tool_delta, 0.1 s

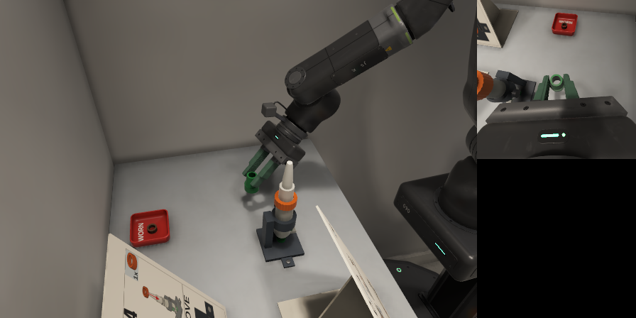R 30 553 590, -61 72 -32, -46 0 89, 27. Camera 652, 0 65 76, 100 0 0

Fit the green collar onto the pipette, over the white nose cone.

R541491458501500499473
